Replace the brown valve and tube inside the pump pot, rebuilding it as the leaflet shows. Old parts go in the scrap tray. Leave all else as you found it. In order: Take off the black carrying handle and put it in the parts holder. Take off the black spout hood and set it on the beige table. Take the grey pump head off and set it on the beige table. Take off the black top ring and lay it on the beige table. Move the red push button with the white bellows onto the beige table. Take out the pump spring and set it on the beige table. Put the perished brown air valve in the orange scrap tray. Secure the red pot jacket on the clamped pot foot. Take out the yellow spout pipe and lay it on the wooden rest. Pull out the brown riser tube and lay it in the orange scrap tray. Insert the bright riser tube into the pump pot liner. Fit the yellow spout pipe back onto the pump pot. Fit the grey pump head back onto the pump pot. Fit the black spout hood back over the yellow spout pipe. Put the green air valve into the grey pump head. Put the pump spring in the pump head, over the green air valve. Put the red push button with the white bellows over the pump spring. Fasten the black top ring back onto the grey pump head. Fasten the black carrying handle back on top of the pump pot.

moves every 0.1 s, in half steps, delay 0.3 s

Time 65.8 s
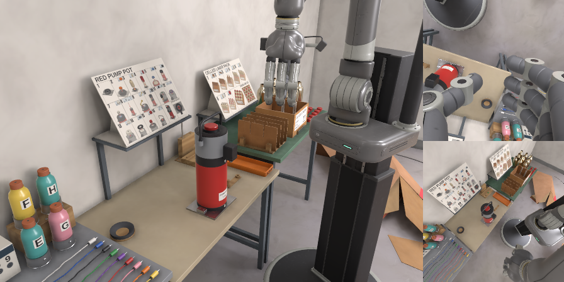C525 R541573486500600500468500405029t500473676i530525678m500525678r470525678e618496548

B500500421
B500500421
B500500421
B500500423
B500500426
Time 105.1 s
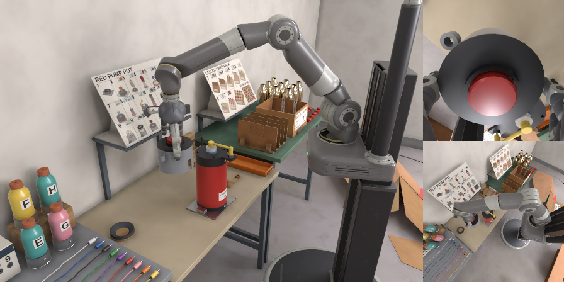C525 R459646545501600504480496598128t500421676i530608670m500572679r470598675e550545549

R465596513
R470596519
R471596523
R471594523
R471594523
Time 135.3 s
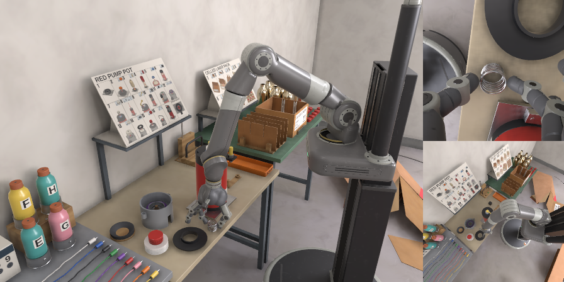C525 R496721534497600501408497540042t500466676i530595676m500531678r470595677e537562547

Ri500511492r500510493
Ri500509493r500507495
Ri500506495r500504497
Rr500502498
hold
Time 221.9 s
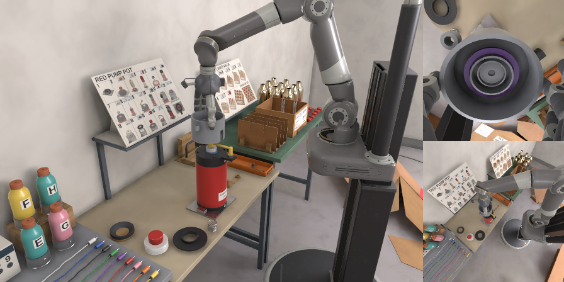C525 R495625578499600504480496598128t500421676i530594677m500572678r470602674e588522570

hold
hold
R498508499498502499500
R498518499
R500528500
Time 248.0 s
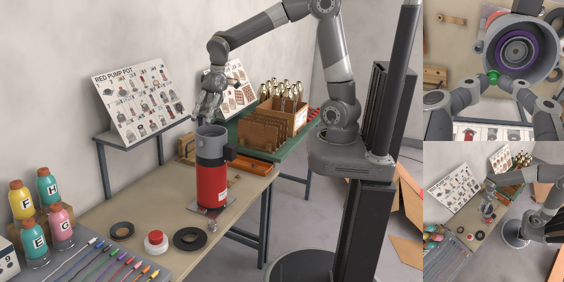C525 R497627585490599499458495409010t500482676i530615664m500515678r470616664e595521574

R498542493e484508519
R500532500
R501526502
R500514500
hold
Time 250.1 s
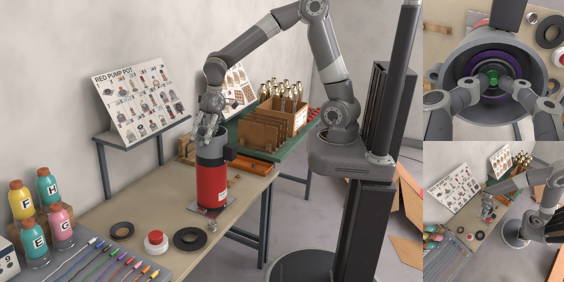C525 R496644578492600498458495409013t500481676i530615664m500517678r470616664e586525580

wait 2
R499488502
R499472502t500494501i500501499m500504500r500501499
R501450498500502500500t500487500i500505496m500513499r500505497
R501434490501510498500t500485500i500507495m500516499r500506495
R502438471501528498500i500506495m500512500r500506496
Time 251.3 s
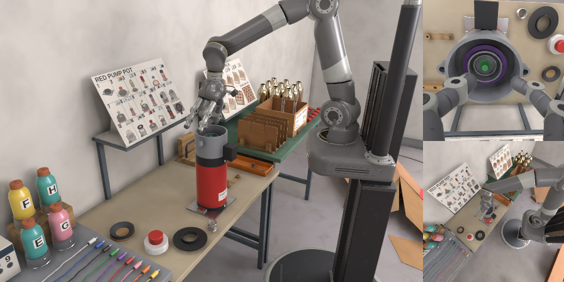C525 R496628570493600499436495424048t500463676i530624658m500535678r470624657e592521572

R502516440496560499500i500501499
R502518442498560499500
R502524442498560499500
R502530440496560499500
R502544442496558499500
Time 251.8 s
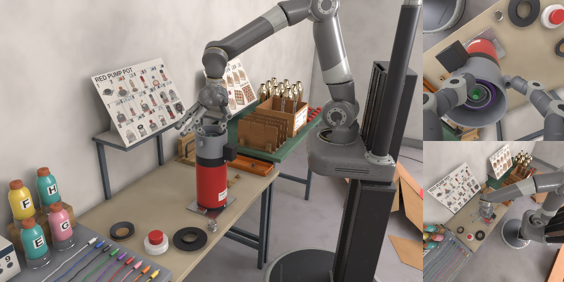C525 R496631554494600501404494472049t500463676i530623658m500535678r470624657e589522568

R501558444498556499500
R501576451498548499500
R500590463498538499500
R500598479498522501500e441528502
R500600492498508501500
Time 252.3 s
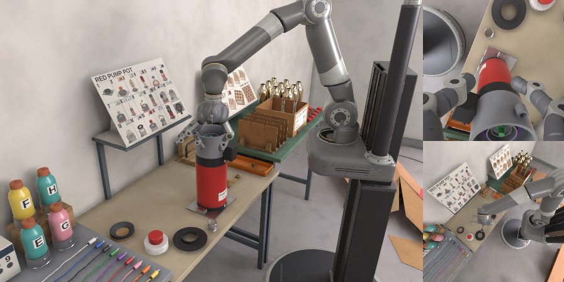C525 R496644538496600502404496527049t500463676i530623658m500535678r470624657e578526564

R502602501
R500602500
R500602500
R499602502
R499600504
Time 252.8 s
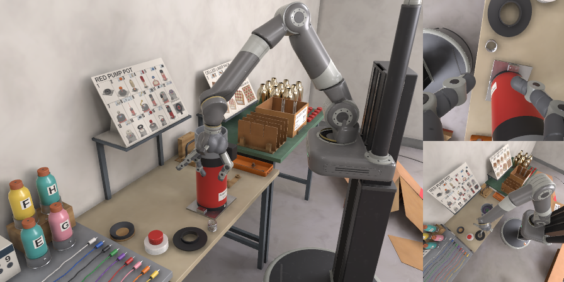C525 R496671534498600502409497541049t500463676i530623658m500535678r470624657e561536564

R499600502
R499594502e449554484
R499582502e457550484
R501558502e471536486
R500534500e484520489
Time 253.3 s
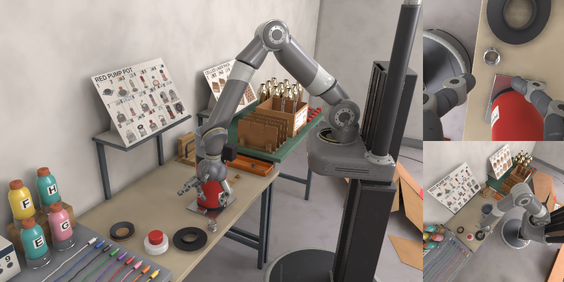C525 R496700534498600501409497541049t500463676i530623658m500535678r470624657e545550560

R500514500e493508494
R499504502e499502498
Re501500498
hold
R500502500
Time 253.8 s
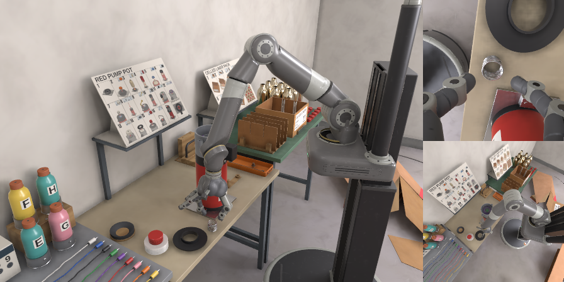C525 R496711534497600501409497540049t500463676i530623658m500535678r470624657e540556558

R500510500
R500520500
R502532501
R502538501
R500534500
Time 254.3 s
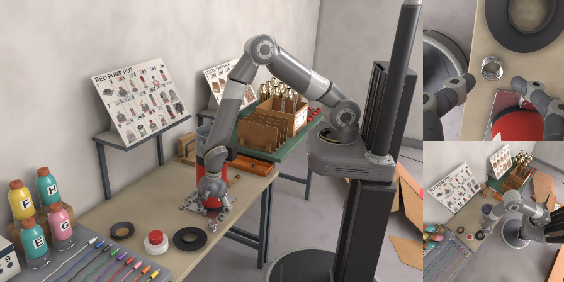C525 R496714534497600501409497540049t500463676i530623658m500535678r470624657e539558558

R498524499
R500512500
hold
hold
Rt500504500i500501499m500495500
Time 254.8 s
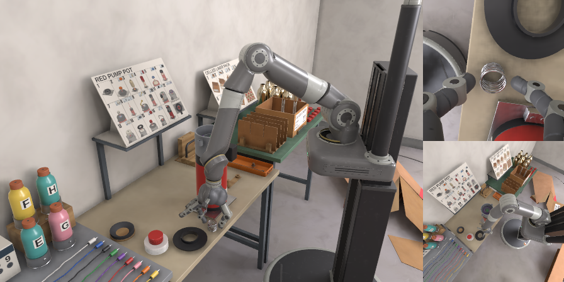C525 R496721534497600501409497540049t500463676i530623658m500535678r470624657e535563555

Rt500505500
Rm500495500
Rt500505500i500502498m500495500
Rt500505500m500495500
Rt500505500
Rt500502500i500502498m500495499r500499501
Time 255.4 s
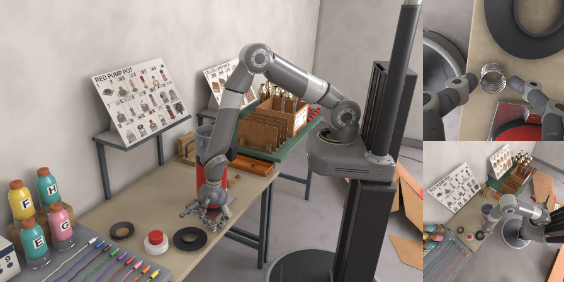C525 R496721534497600501409496540040t500467676i530623659m500530678r470624657e535563555

Rt500504499i500498501m500491497r500493506
Rt500505498i500494505m500489496
Rt500507498i500492506m500488497r500492506
Ri500494505m500489497r500492506
Ri500496503r500492506
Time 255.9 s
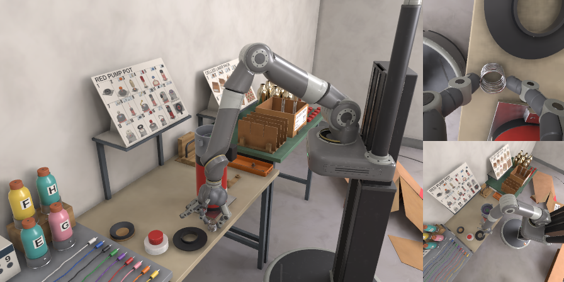C525 R496721534497600501409496540033t500470676i530617664m500526678r470619661e535563555

Ri500498501r500492505
R500498500r500492505
R500488500r500492505
R502474501i500496502m500490497r500492505
R502448501i500495503r500492504
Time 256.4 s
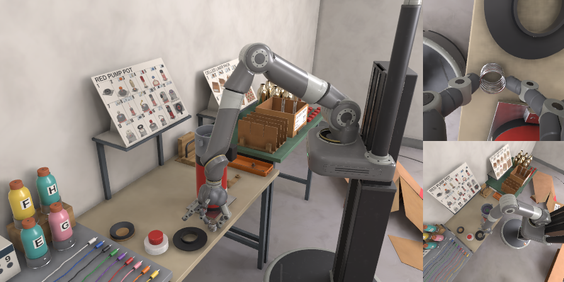C525 R496721534497600501409496540033t500470676i530608670m500526678r470607670e535563555

R500426500i500494503r500495502
R500410500i500495503r500497501e544442529
R500404500i500496502r500497501e550442530
R500400500i500496502e555442526
R501398498e556446522
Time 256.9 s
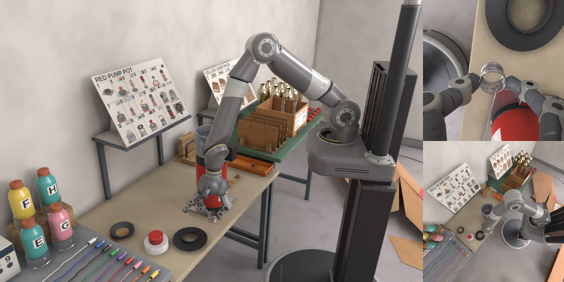C525 R496705534496600501409496540033t500470676i530602673m500526678r470597675e543552559

R500398500e557450518
R500400500i500498501e558454514
R500400500e557458510
R500400500e558462508
R500400500e557466503
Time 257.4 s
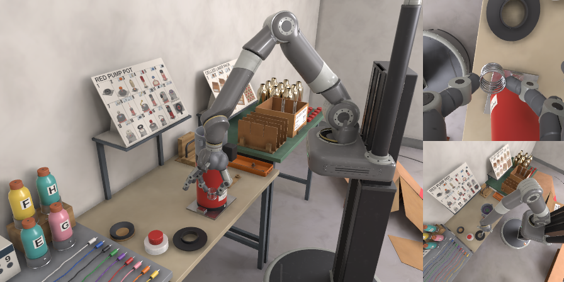C525 R496677534496600501409496540033t500470676i530598675m500526678r470595676e560536564

R498400499e554468500
R498398499
R499398504
R500402515
R498408531
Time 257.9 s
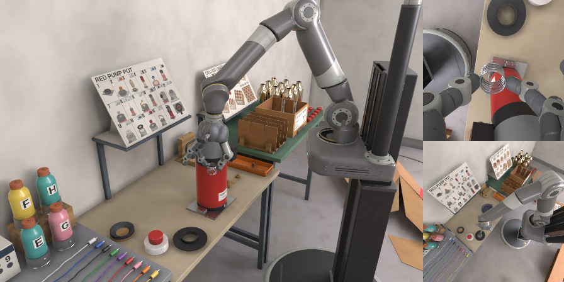C525 R496649534496600501409496540033t500470676i530597676m500526678r470595676e576526564

R497424555
R496442576
R495466592
R495486598
R497500601
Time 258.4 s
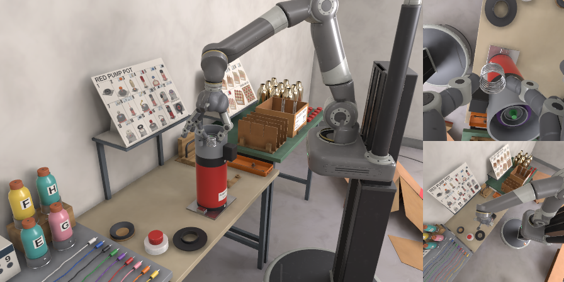C525 R496627546496600501409496540033t500470676i530597676m500526678r470595676e589522564

R497506601
R498514591
R498522574
R499532541
R500538515
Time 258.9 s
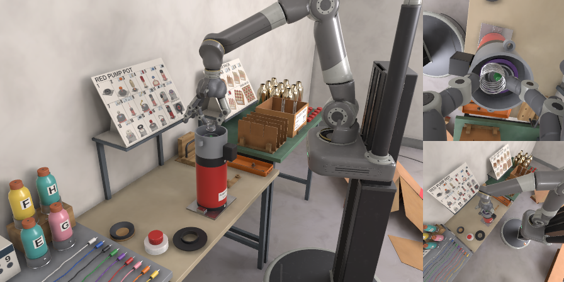C525 R496626573497600501409496540033t500470676i530597676m500526678r470595676e590522569

R500536500
R501526498
R500514500
hold
hold
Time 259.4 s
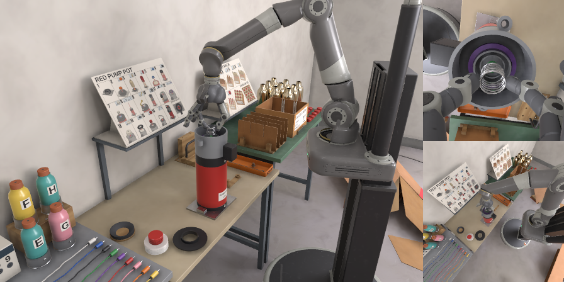C525 R496635578497600501409497540033t500470676i530597676m500526678r470595676e587523572

hold
R500506500
R500512500498500499500
R498516499
R498518499498500499500
R501518498
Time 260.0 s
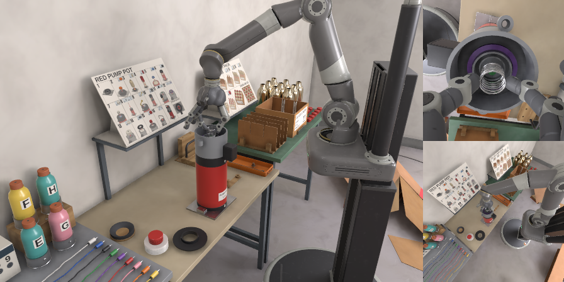C525 R496637578497600501409497540033t500470676i530597676m500526678r470595676e586523573

R500512500t500506498m500493498
R500506500t500502500m500497500
Rt500499500m500501500
Rt500497500m500502500
Rt500496500m500503500
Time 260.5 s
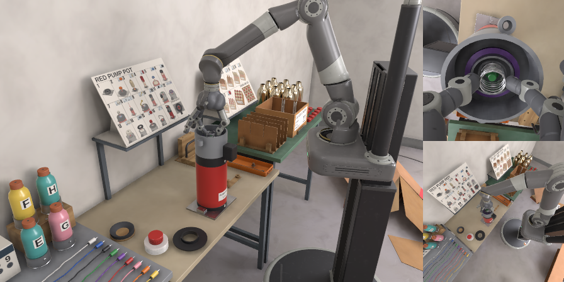C525 R496641578497600500409497540034t500470676i530597676m500527678r470595676e584524574

Rt500496500m500504500
Ri500507497m500504500r500507497
Rt500499500i500516491r500518490
Ri500519487r500520488
Ri500514489r500518488
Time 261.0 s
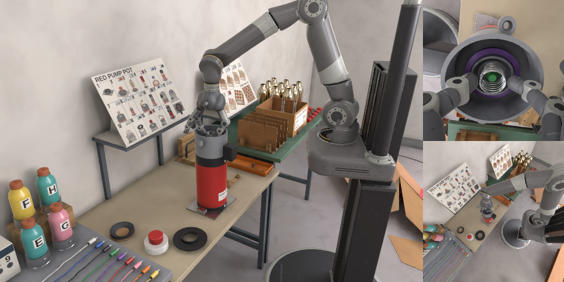C525 R496641578497600500409497540043t500465676i530599675m500531678r470597675e584524574

Ri500510492r500513491
Ri500509493r500508493
hold
Rr500503497
Ri500501499
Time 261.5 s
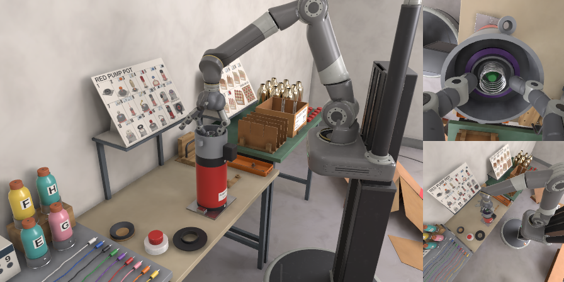C525 R496641578497600500409497540044t500465676i530621660m500532678r470622659e584524574

R500498500r500505496
R500488500r500505496
R500472500t500496500m500504500
R497448495t500488500m500512500r500501499
R491434487t500488500m500512500r500501499
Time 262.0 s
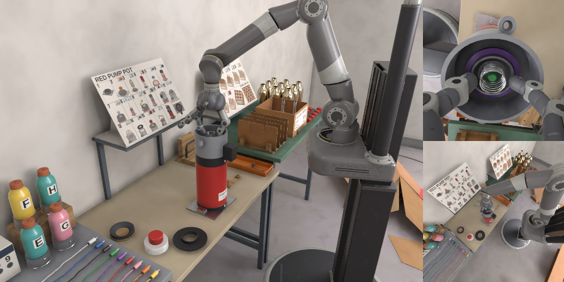C525 R496640578497600500409497540044t500465676i530624657m500532678r470623658e584524573

R473452463
R453480439r500502498e463514504
R442510426
R442530424
R445538422500500500500
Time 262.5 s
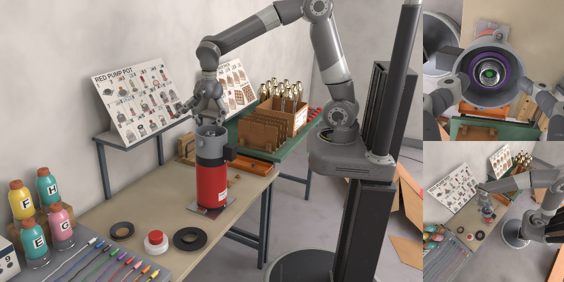C525 R490628570497600500409497540068t500454676i530624657m500545678r470623659e584524572

R444542424r500503497
R446546427
R447550429
R450556432
R452562435
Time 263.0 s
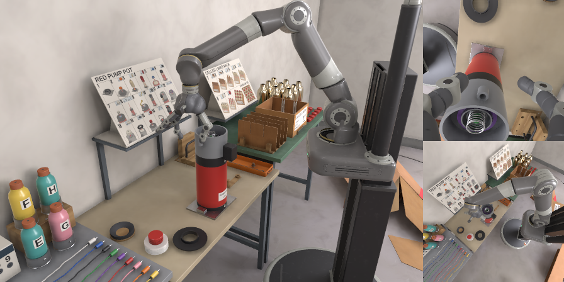C525 R474638549498600500409498541069t500453676i530624657m500545678r470623659e565533570

R453566439501500502500
R454570442
R456574442
R459574445
R459574445e450566472
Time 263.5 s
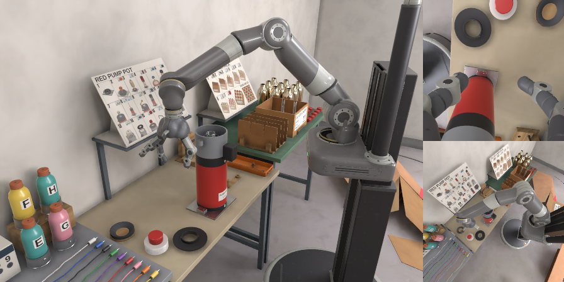C525 R460655532498600501409498541069t500453676i530624657m500545678r470622659e547548562

R459576445
R460580449
R465584455
R470590465
R476594473
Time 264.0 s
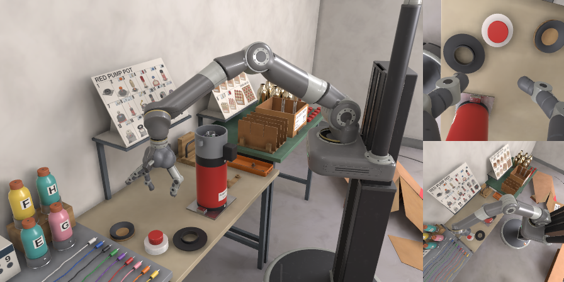C525 R449676517499600501409498541069t500453676i530624657m500545678r470622659e533568552

R484590481
R491582489
R495560496
R498536501
R499516502
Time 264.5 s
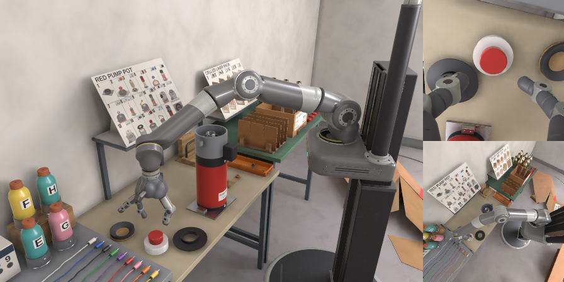C525 R443700509498600501409498541069t500453676i530624657m500545678r470622659e525588545

hold
hold
hold
hold
R502510501
R502522501
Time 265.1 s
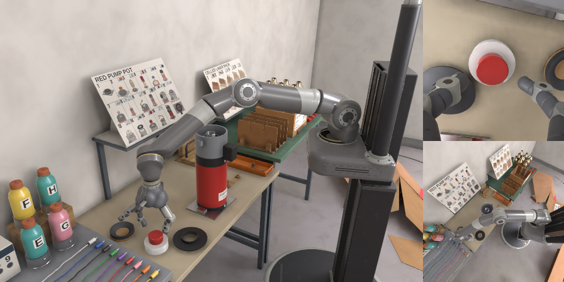C525 R443706509497600501409497541069t500453676i530624657m500545678r470622659e524590545

R502534501
R500538500
R500532500
R500524500
hold
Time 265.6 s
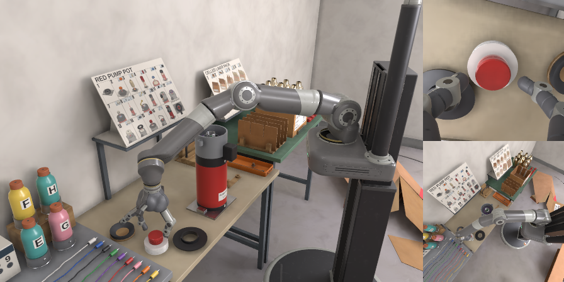C525 R443712509498600501409497541069t500453676i530624657m500545678r470622659e524595544

R500504500
hold
R502500501t500504500m500496500r500502498
Rt500512500m500488500
Rt500504500i500499501m500494499r500502498
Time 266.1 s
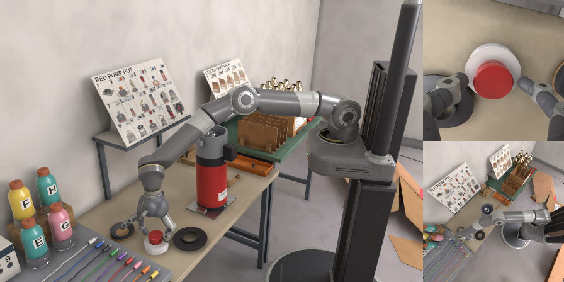C525 R443716509497600501409497541069t500453676i530624657m500545678r470622659e523597544

Rt500502500i500501500m500498500r500503497
Rt500501500m500498500
Rt500508499i500497502m500489498r500502498
Rt500513497i500494505m500480495r500498502
Rt500502499i500501499m500497499r500504496
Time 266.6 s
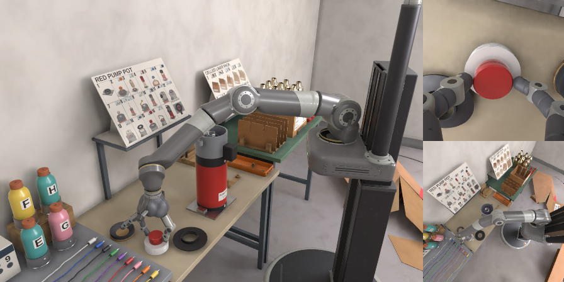C525 R443715509497600501409497541056t500459676i530625657m500538678r470621660e523597544

Rt500507499i500503497m500490498r500502498
Rt500513497i500501499m500481495r500498501
Rt500515497i500495504m500478494r500492506
Rt500516497i500494504m500477494r500492506
Ri500495504r500492506
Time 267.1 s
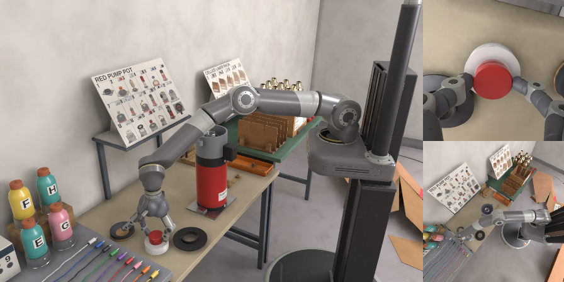C525 R443715509497600501409497541050t500461676i530617663m500534678r470621660e523597544

Ri500497502r500492505
Rr500492505
R500498500i500499500r500492505
R500486500i500498501r500492505
R500470500i500496502r500492505e504480509
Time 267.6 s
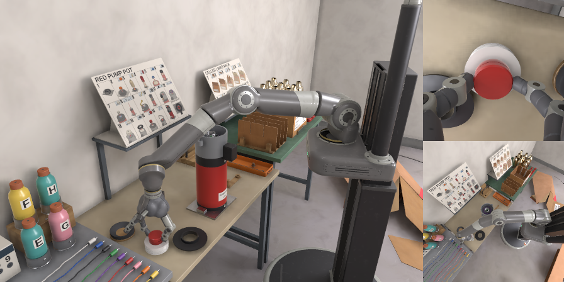C525 R443715509497600501409497541049t500462676i530609670m500535678r470608669e523597544

R500442500i500494503r500493503e507462510
R499418502e512448510
R501400502i500494503r500497501e516438509
R505396505i500494503r500498501e520434510
R509394511e522432512
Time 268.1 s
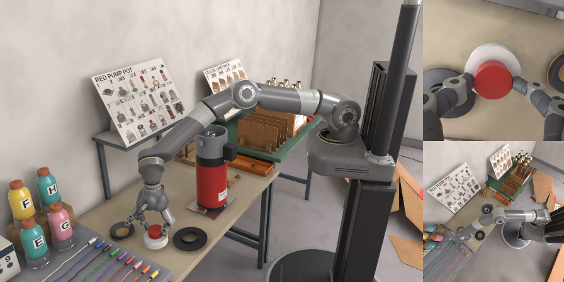C525 R443704509497600501409497541049t500462676i530603673m500535678r470596675e525589546

R514396516i500496502e526432518
R516398523
R521400529
R527402537
R531408544
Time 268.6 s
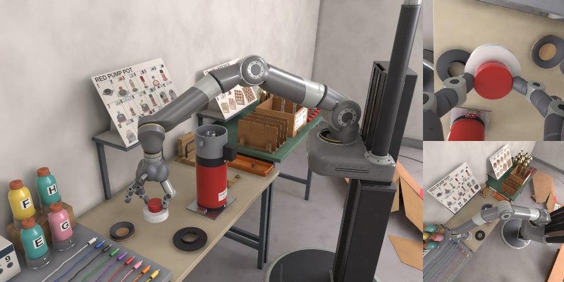C525 R446675513496600501409496541049t500462676i530596676m500535678r470595676e532569550

R536412549
R541416555
R544420558
R544422560
R545426562
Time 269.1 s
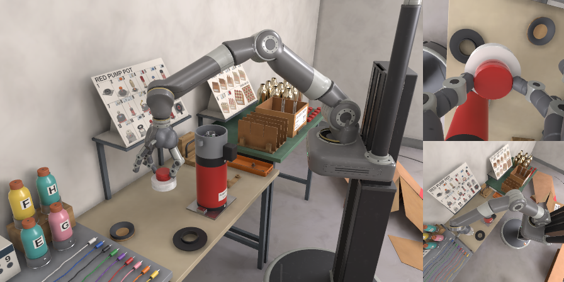C525 R455650525496600501409496541049t500462676i530596676m500535678r470595676e545549558

R548430565e559452533
R552434568
R553438571
R554446573
R556452576
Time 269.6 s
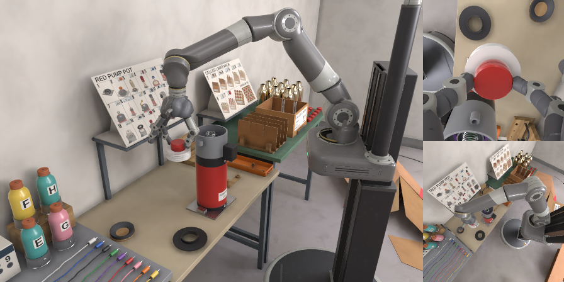C525 R469630542496600501409496541049t500462676i530596676m500535678r470595676e563534566

R559456581
R560462583
R560468583
R559478581
R547514563
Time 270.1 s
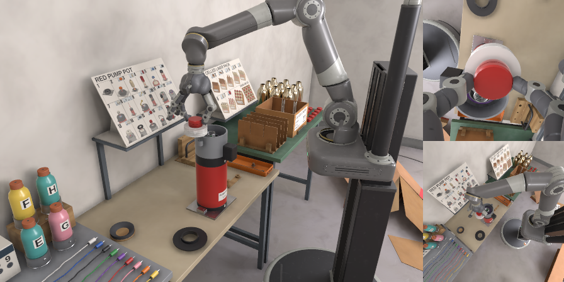C525 R485617563496600501409496541049t500462676i530596676m500535678r470595676e583524569

R533548545
R514552523
R504534507
R501516502
hold
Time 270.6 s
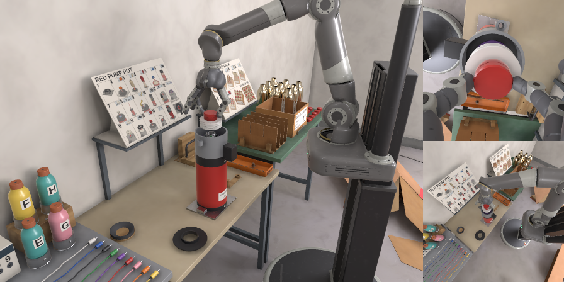C525 R496622578497600500409497541049t500462676i530596676m500535678r470595676e591521569

hold
hold
R500506500
R498516499
R498526499
R500530500
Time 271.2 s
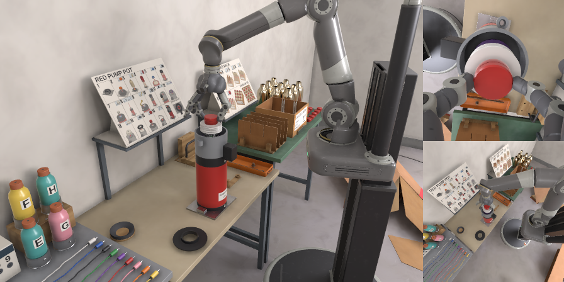C525 R496624578497600501409497541049t500462676i530596676m500535678r470595676e590522570

R500528500502500501500
R501522498
R501518498
R500512500
R500506500
